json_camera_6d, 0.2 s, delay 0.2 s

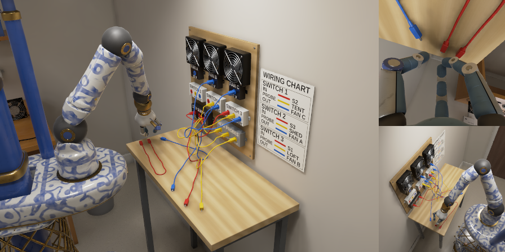R -195 26 1577, -1 61 79, -98 15 -14, 18, tips 0 -34 146, 8 4 147, -8 4 147. Base. Camera 771, -4 -90 -44
{"arm": {"position": [-0.195, 0.026, 1.577], "rotation": [0.204, 0.777, -0.595, -0.979, 0.153, -0.135], "gripper": 0.018, "thumb": [0.000, -0.034, 0.146], "index": [0.008, 0.004, 0.147], "middle": [-0.008, 0.004, 0.147]}, "base": [0.000, 0.000, 0.000]}

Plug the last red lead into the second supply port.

{"arm": {"position": [-0.202, 0.045, 1.584], "rotation": [0.277, 0.769, -0.576, -0.959, 0.189, -0.209], "gripper": 0.017, "thumb": [0.000, -0.033, 0.146], "index": [0.007, 0.004, 0.146], "middle": [-0.007, 0.004, 0.147]}, "base": [0.000, 0.000, 0.000]}
